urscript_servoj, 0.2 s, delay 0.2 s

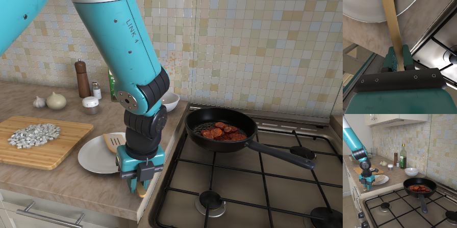R joints 18 42 120 -11 19 -54, 611 -175 30, 3 17 -98, 64 -76 -11, 17. Torso joints 761. Camera 240 -348 417, 87 21 -45, 24 -97 1
servoj([0.3156, 0.7279, 2.1012, -0.1870, 0.3283, -0.9431])
rq_move(209)
set_torso([0.761])

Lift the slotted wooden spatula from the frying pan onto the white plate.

servoj([0.3152, 0.7276, 2.1010, -0.1861, 0.3291, -0.9421])
rq_move(133)
